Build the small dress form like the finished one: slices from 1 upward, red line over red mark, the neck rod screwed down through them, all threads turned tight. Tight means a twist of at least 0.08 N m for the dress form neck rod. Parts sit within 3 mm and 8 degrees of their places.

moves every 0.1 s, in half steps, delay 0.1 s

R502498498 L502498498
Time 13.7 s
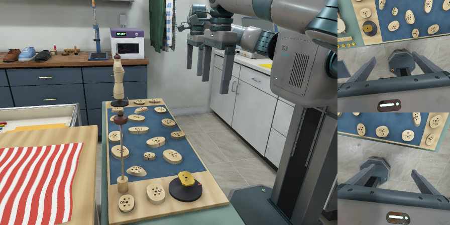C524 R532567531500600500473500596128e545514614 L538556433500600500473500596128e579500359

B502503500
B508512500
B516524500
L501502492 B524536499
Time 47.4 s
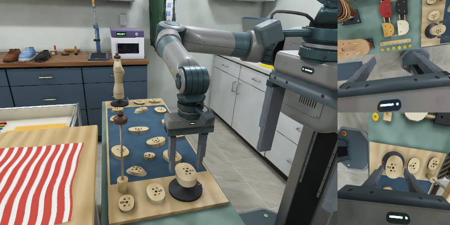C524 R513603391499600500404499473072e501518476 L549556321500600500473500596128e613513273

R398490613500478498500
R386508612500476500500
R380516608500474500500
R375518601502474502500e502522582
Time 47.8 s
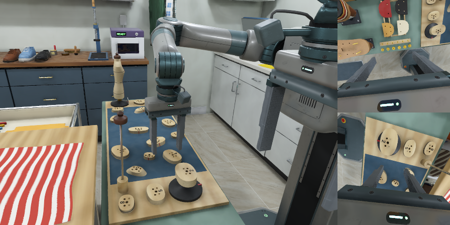C524 R498601407500600499407500463072e500518491 L549556322500600500473500596128e613513273

R371518595502472502500e503520564
R369524589500474502500e503524548
R368532583500478500500e502532532
R381544572500482502500
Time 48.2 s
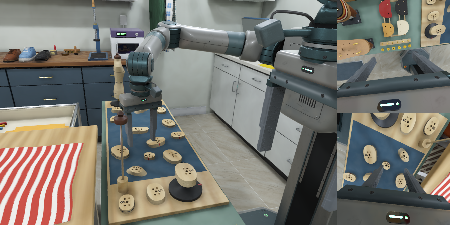C524 R473605425500600500415500448072e500523506 L549556322500600500473500596128e613513273

R408554554500488502500
R441552534
R471542516
R490526505
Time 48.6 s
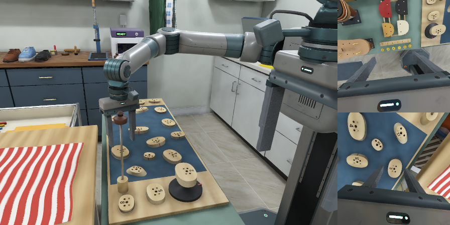C524 R458614434501600499418500442072e500530506 L548556322500600500473500596128e613513273

R498512502
hold
hold
hold
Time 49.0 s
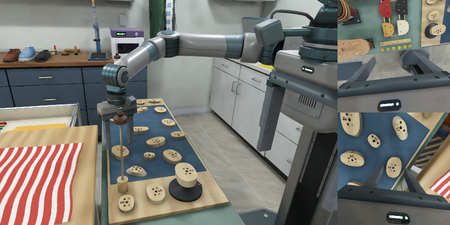C524 R457617434500600500418500442072e500531506 L549556322500600500473500596128e613513273

hold
hold
R502498500
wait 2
R500510500500498500500
R500524502
R500534502
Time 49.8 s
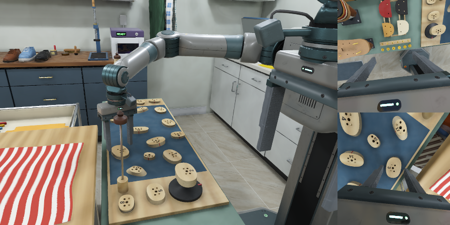C524 R457617434500600500419500442072e500531506 L549556322500600500473500596128e613513273

R502532502
R502524502
R502516502
R502508502
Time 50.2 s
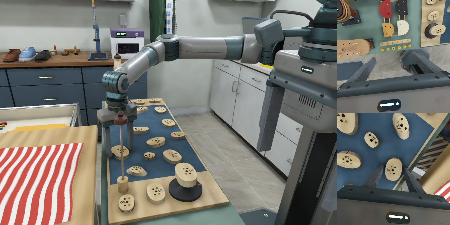C524 R457623434500600500419500441072e500535505 L549556322500600500473500596128e613513273

R502504500
hold
hold
hold
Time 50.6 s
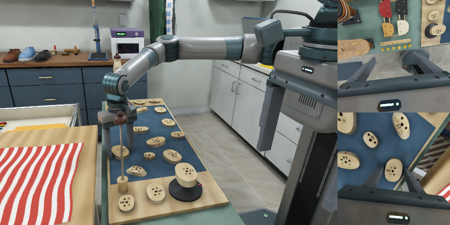C524 R457624434500600500419500441072e500535505 L549556322500600500473500596128e613513273

R500498502500500500481
hold
hold
R502498502
hold
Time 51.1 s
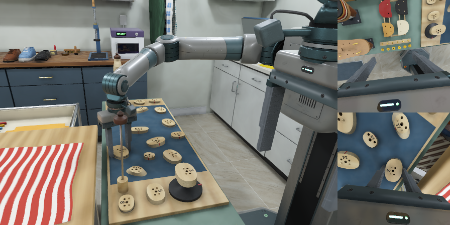C524 R457624434500600500419500441058e500536505 L549556322500600500473500596128e613513273

hold
R508462497e498474496
R519428489500502500500
R544398467500508500500
R576400445500514500500
R602422421502520500500e499452462
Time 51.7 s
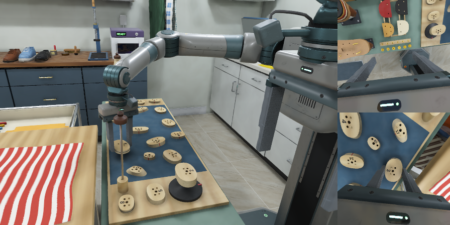C524 R461613431500600500417500443058e500527505 L549556322500600500473500596128e613513273

R619446408502522498500e498462446
R625464403500526498500e497472432
R627472403500526498500e499476428
R627472403498526498500e502474420
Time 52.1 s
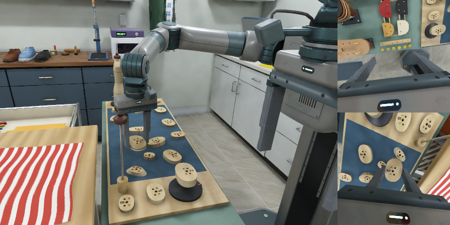C524 R480603415499600501411500455058e500520495 L549556322500600500473500596128e613513273

R629476403500526498500
R629480401500524498500
R625488403500520500500
R606504419498514500500
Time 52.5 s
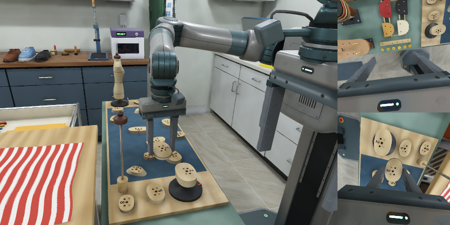C524 R499600400500600501405500468058e501517483 L549556322500600500473500596128e613513273

R580520440498508500500
R548530467
R523528486
R508516499
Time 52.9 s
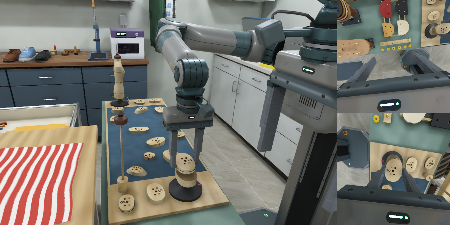C524 R515603387500600501403500474058e502519469 L549556322500600500473500596128e613513273

R502506502
hold
hold
hold
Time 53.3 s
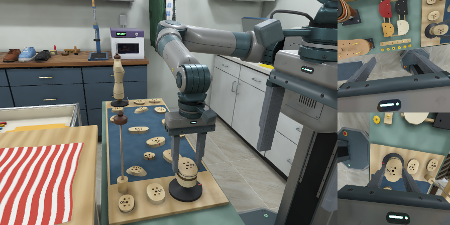C524 R515605387500600500404500474058e502520469 L549556322500600500473500596128e613513273

hold
R502502502500502500500e500500498
R502504502e500500498
R502506502e500502496
R502508502
R502508502
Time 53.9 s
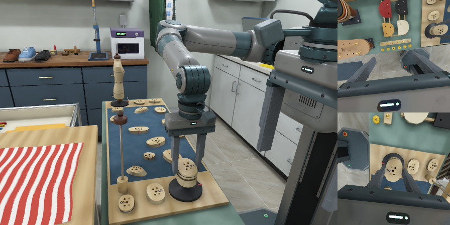C524 R515606387500600500403500475058e502520469 L549556322500600500473500596128e613513273

R500508502
hold
hold
R502500504500500500514
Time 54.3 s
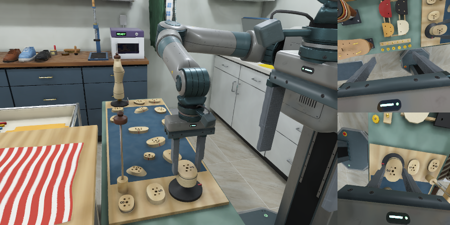C524 R515607387500600500403500475058e502520469 L549556322500600500473500596128e613513273

hold
hold
hold
R500494504
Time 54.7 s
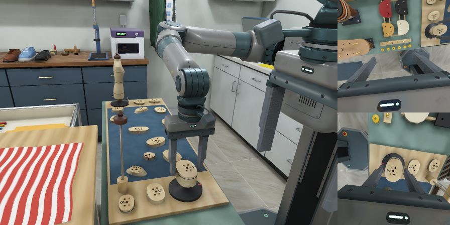C524 R515607387500600500403500475072e502521469 L549556322500600500473500596128e613513273

R499472514
R494452530500496500500
R487456565498488500500
R481480601500476500500e489488597
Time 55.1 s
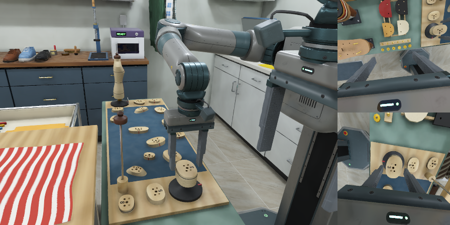C524 R514601391500600500404500472072e501517474 L549556321500600500473500596128e613513273

R473510630500466500500e489502622
R470528642500460500500
R472540642500458498500
R474548637500462500500
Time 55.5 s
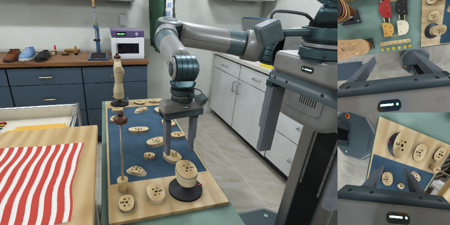C524 R509605414500600500412500452072e500519497 L549556322500600500473500596128e613513273

R480554607502472500500
R487554573502484500500
R493546538
R497532516
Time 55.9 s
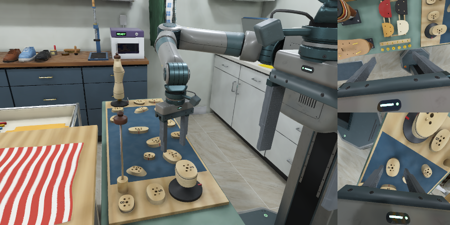C524 R506613428500600500419500441072e501524509 L549556322500600500473500596128e613513273

R500518504500500500500
R502508502
hold
hold
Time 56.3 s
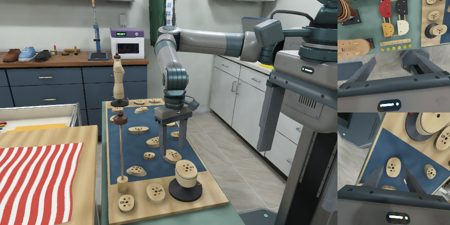C524 R506616429500600500419500441072e501527511 L549556322500600500473500596128e613513273

hold
R502510502e498500494
R502524502
R502532502
R502534502
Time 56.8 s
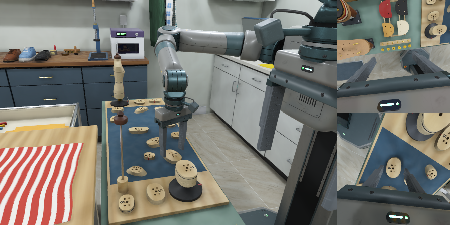C524 R506619429500600500419500441072e501527510 L549555322500600500473500596128e613512273

R500526502
R500518502
R502510502
hold
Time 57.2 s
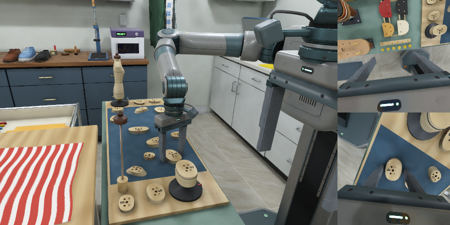C524 R506624429500600500419500441072e501530510 L549556322500600500473500596128e614512273

hold
hold
R502498502500500502479
hold
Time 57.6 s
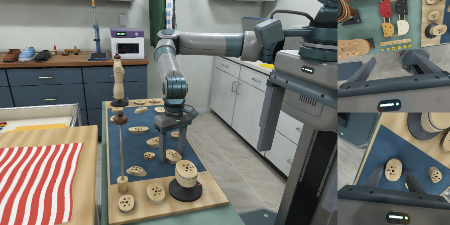C524 R506624429500600500419500441057e501530510 L549556322500600500473500596128e614512273

hold
hold
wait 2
R501464492500504500500
R500428478500508500500
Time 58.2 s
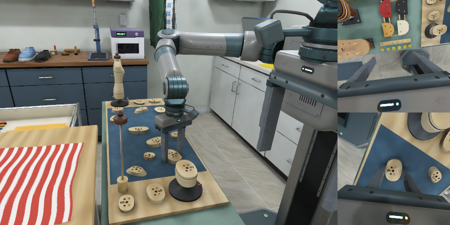C524 R506624429500600500419500441056e501530510 L549556322500600500473500596128e614512273

R501390454500518500500
R507378430500526498500e496432438
R515390401500534498500e497434408
R523412377500538500500
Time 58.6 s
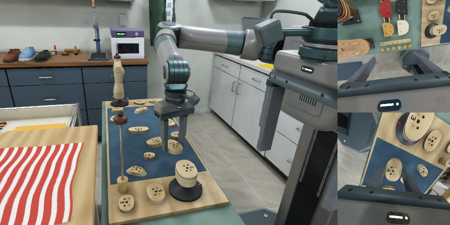C524 R506607421500600500413500451056e500522505 L549556322500600500473500596128e614512273

R534440360498538500500
R540462360498536500500
R539492380498526500500
R532518412e511510405
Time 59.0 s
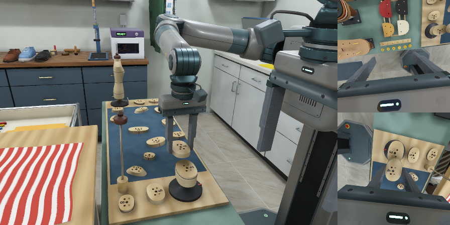C524 R512597395501600501404501473056e501515478 L549556321500600500473500596128e613512273

R522530447498506502500e506520442
R514526475e504514466
R507516492
hold
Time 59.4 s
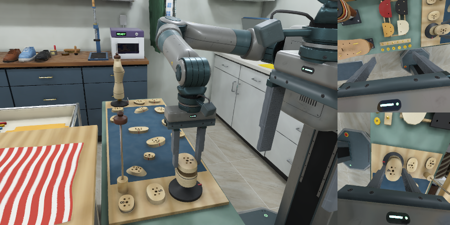C524 R515601388500600500403500475056e502517470 L549556322500600500473500596128e613512273

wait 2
R502498502
R502500502
R502504502
R502508502
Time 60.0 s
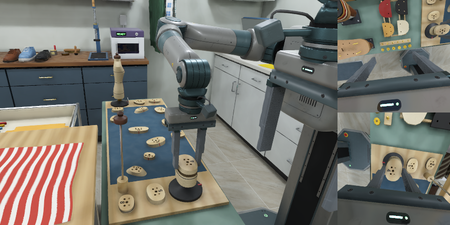C524 R515602387500600500403500475056e502517470 L549556322500600500473500596128e613512273

R502508502
R502508502
R502506502
R502504502
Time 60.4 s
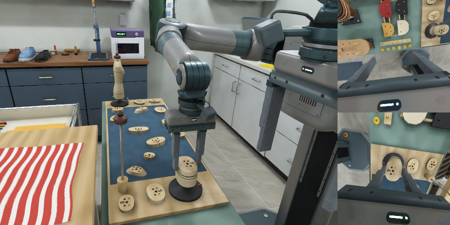C524 R515603387500600500403500475056e502518470 L549556322500600500473500596128e613512273

hold
hold
R502500502500500500514
hold
hold
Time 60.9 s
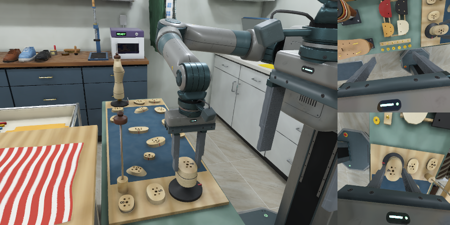C524 R515604387500600500403500475056e502519470 L549556322500600500473500596128e613512273

hold
R500482500500504500500
R498452494500514500500
R487428483500538500500
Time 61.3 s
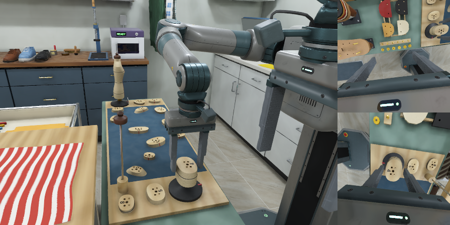C524 R515603387500600500403500476070e502517469 L549556322500600500473500596128e613512273

R470424472500566500500
R450448468500592500512e512466471
R436484471500606500500
R431520483500614502521
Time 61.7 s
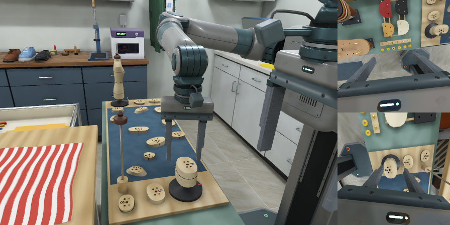C524 R511592383501600500400500508071e504512467 L549556322500600500473500596128e613512273

R438550496500616500500
R448570504500616502500e497538492
R455586507498614502500e497542492
R464588505500598502500
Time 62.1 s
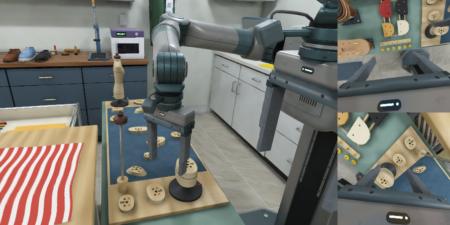C524 R499601381501600501434500575092e504516464 L548556322500600500473500596128e613512273

R472582504498570502500
R478562502500540502500
R486544501498518502500
R494524502
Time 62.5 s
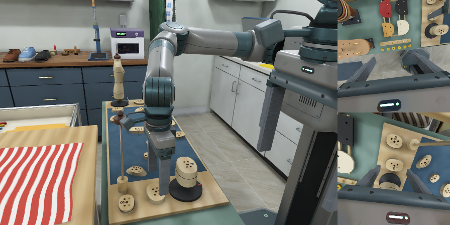C524 R494614381500600500468500595092e503523463 L549556322500600500473500596128e613513273

hold
R500502502500500500500
hold
hold
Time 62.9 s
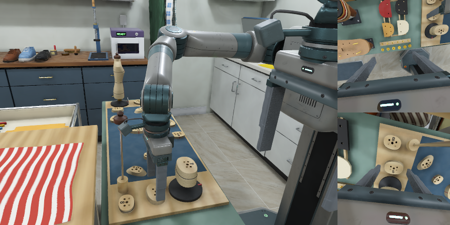C524 R493616381500600500470500595092e503525463 L549556322500600500473500596128e613513273

hold
R502510502
R502524502500498500500
R502534504
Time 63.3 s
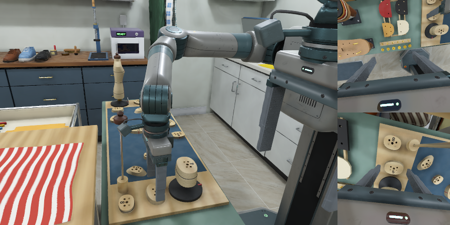C524 R493617381500600500470500595092e503525462 L549556322500600500473500596128e613513273

R502532502
R502524502
R502516502
R502508502
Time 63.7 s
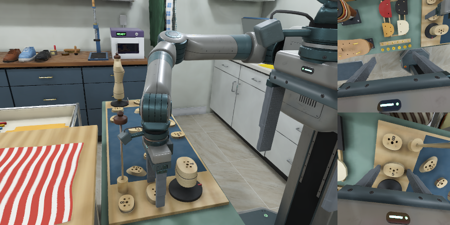C524 R493623381500600500469500595092e503529462 L549556322500600500473500596128e613513273

R502504502
hold
R500500502500500500482
hold
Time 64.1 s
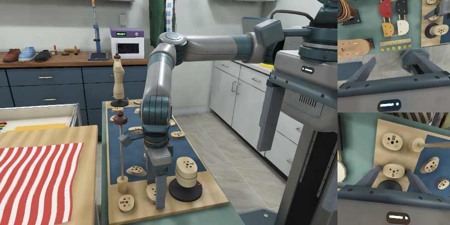C524 R493624381500600500469500595092e503530462 L549556322500600500473500596128e613513273

R502498502
hold
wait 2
R500466502e502476500
R500430502
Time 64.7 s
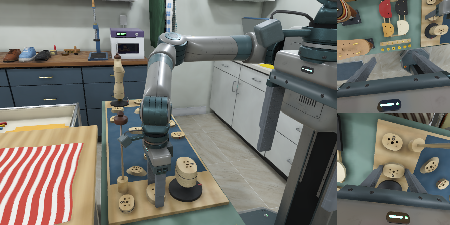C524 R493623381500600500469500595078e503529462 L549556322500600500473500596128e613513273

R502390502500502502500
R512372505500504500500
R531378508500508500500e503428514
R553398516500508500500e503434518
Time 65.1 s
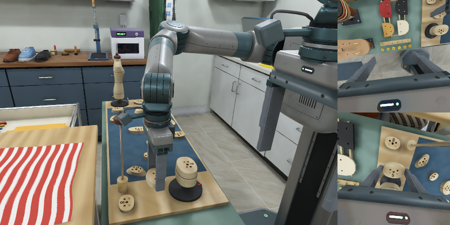C524 R494604381499600500471500596078e504517464 L549556322500600500473500596128e613513273

R584428526500508500500e502442522
R606456534500506500500e502456524
R600486533e501476520
R576510525500502498500e499494510
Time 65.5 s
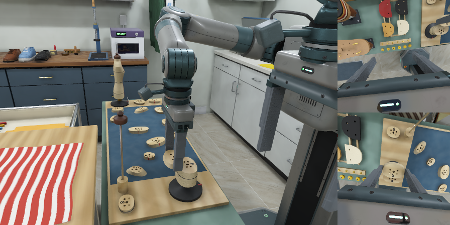C524 R508595385499600500474500597078e504509468 L549556322500600500473500596128e613512273

R543524515e498508500
R521524510
hold
R504506502
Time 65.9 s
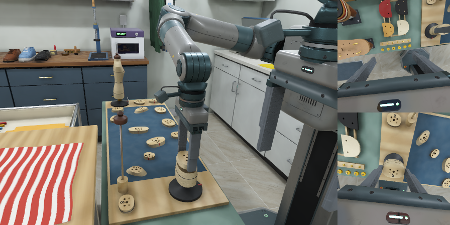C524 R515598387500600500475500597078e504508469 L548556322500600500473500596128e613512273

R502500502
hold
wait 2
R502502502
R502504502500502500500
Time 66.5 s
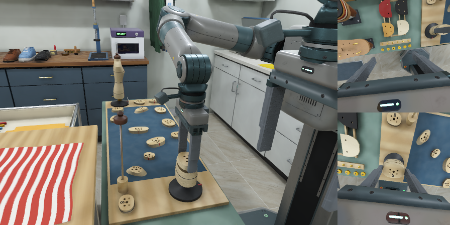C524 R515599387500600500475500597078e504509469 L549556322500600500473500596128e613512273

R502508502
R502508502
R502508502
R502506502
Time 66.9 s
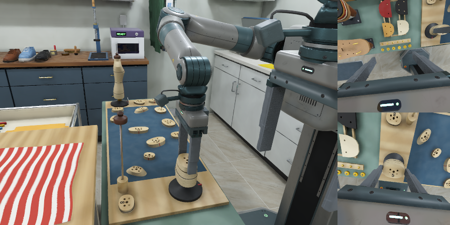C524 R515600387500600500476500597078e504510469 L549556322500600500473500596128e613512273

hold
hold
R500502502500500500515
hold
hold
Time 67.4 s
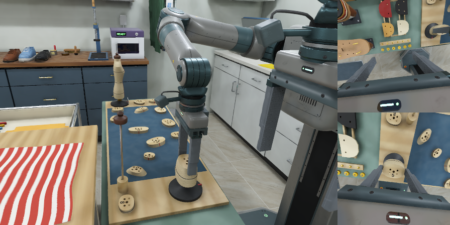C524 R515601387500600500476500597093e503510468 L549556322500600500473500596128e613512273

hold
R504492504
R503466510
R500438524
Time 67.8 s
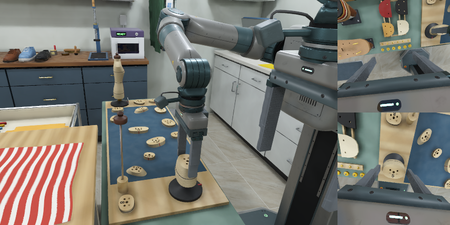C524 R515600388500600500476500597093e504510469 L549556322500600500473500596128e613512273

R491428564
R484438607500502500500e494462610
R476462643500504500500e494474640
R471482658e499486654
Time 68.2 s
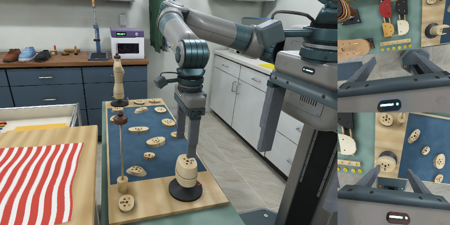C524 R514590399499600500476500597093e503504478 L549556321500600500473500596128e613512273

R470500662500506498500e505502657
R469508660e513510657
R469514660502506498500e521516656
R469518660502506500495e531522655
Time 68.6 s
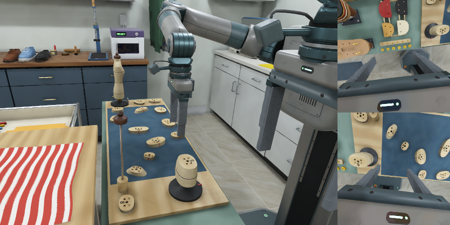C524 R508590426500600499479501598093e504502506 L549556322500600500473500596128e613512273

R469518660502506500500e540526649
R471520660502506500489e549530650
R471518660500508500500e560530645
R471520660500508500494e568530637
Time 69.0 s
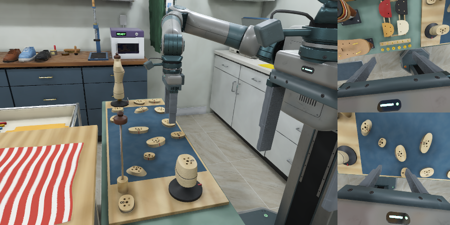C524 R502594456500600499483501599082e513508539 L549556322500600500473500596128e614512273

R469518660502508500500
R469518660502506500494
R469516660502506500500
R471518660502508500495
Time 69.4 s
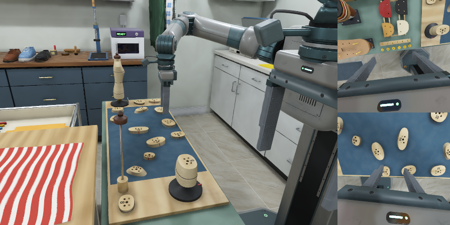C524 R496597483500600499487501599070e527514562 L549556322500600500473500596128e614512273

R471518660502508500500e588532590
R471518658502508500500
R471518658502506502500
R471518658502506502500
